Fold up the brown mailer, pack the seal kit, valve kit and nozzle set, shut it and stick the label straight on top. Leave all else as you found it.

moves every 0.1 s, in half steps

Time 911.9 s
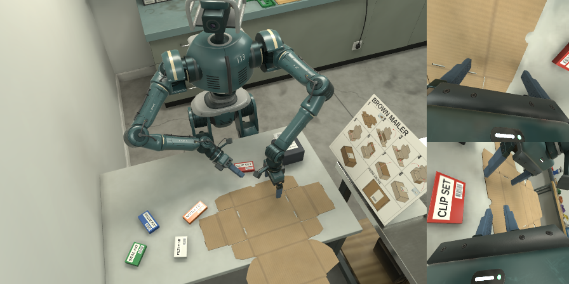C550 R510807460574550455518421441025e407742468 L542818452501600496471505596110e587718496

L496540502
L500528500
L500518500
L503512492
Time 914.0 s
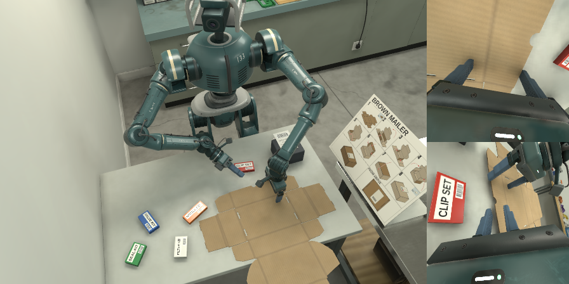C550 R510807461574550455518421441025e407742468 L543821449496599513472487595101e584728495

L502506504531500509496
L502506504529500508500
L503510505521500505500
L503514505513500504496
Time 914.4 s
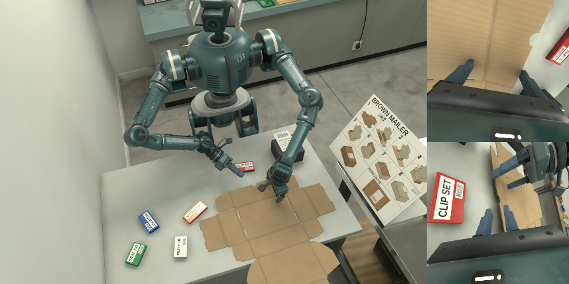C550 R510807461574550455518421441025e407742468 L543819449493597524472475593100e580731493

hold
hold
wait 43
R506516468
R511532441501502502500
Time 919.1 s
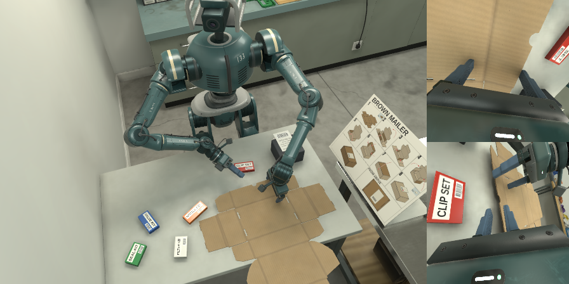C550 R511808458574550455518421441025e408743468 L543819449492597525472474593100e580732493

R512534440
R511530452500502500500
R512524453
R512520453
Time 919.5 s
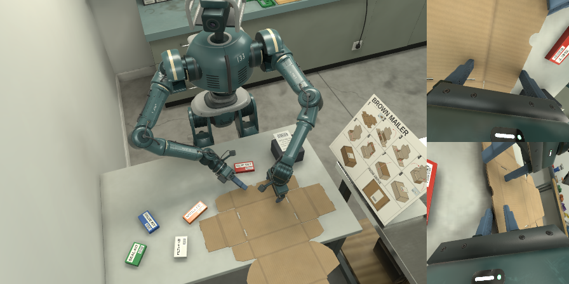C550 R513814447573550454517421441025e411745467 L543819449492597525472474593100e580732493

R509512469
hold
L502516508507502501496
R503500496500500500474 L502516508507502501510
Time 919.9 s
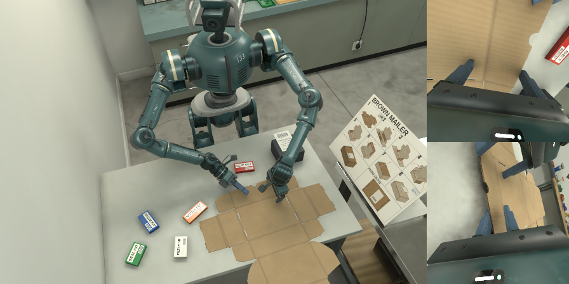C550 R514816444573550454517421441026e413745467 L543819449492596525472474592099e580732493

L502516508507502501504
hold
hold
hold
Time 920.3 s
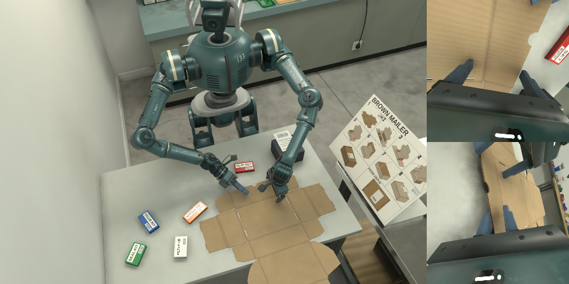C550 R514816444573551455517421441019e413745467 L543819449492597525472474592102e580732493

hold
hold
hold
hold
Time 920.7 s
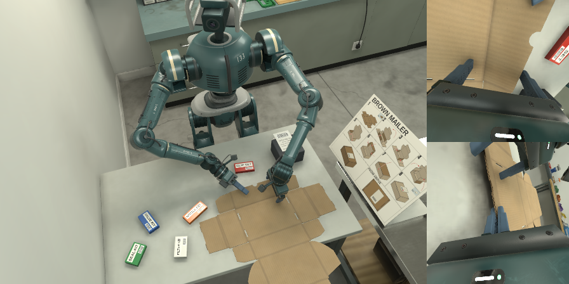C550 R514814442574549453516420443003e413745467 L543819449492597525472474592102e580732493

L501508506
R500512504 L501496506
R501504502 L501484506
R502498499 L501476506
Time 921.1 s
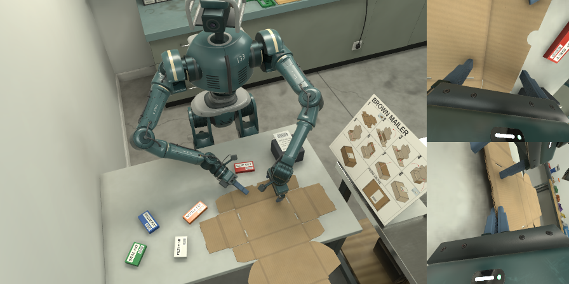C550 R514814442574549453516420443003e412745467 L543817449492596527473472592103e580731493

R502498499 L501480502
R500500500 L500492500
hold
hold
